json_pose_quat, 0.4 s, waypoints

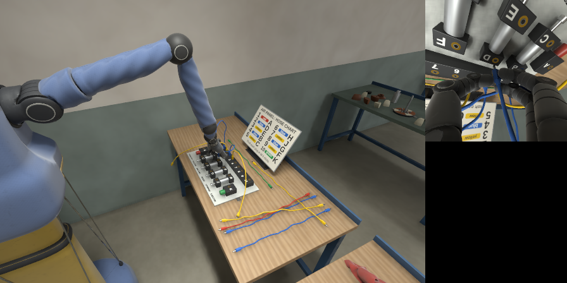R 145 -1031 945, 32 -37 -87, 89 42 15, 3, tips 0 -16 159, 15 13 162, -15 8 160. Base. Camera -890 -530 1847, 75 -33 -57, -42 -91 -2
{"arm": {"position": [0.145, -1.031, 0.945], "rotation": [0.244, 0.532, 0.808, -0.069], "gripper": 0.003, "thumb": [0.000, -0.016, 0.159], "index": [0.015, 0.013, 0.162], "middle": [-0.015, 0.008, 0.160]}, "base": [0.000, 0.000, 0.000]}

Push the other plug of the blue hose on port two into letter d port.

{"arm": {"position": [0.146, -1.030, 0.943], "rotation": [0.251, 0.533, 0.805, -0.063], "gripper": 0.000, "thumb": [0.000, -0.014, 0.158], "index": [0.015, 0.008, 0.159]}, "base": [0.000, 0.000, 0.001]}
